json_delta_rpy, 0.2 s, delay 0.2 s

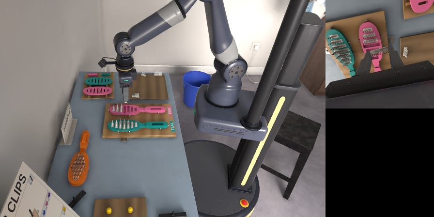R 472 173 79, 0 -1 -100, 36 -93 1, 42. Base. Camera 237 1003 717, 7 -77 -63, -99 -15 8

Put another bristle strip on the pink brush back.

{"arm": {"position": {"x": 0.3, "y": 2.5, "z": -11.9}, "rotation": {"roll": 0.0, "pitch": 0.1, "yaw": -0.4}, "grip": 0.29}}
